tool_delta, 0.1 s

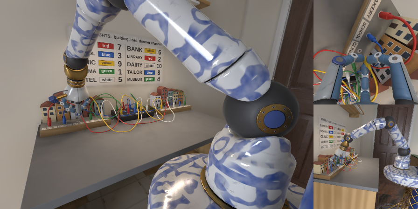R -345 205 607, -27 89 36, -51 -45 73, 8, tips 0 -12 140, 11 4 132, -12 4 132. Base. Camera 279, 1 25 97, 100 -4 0

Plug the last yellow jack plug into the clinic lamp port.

R500500501500500500492t500505497i484494488m515494488 B500500500
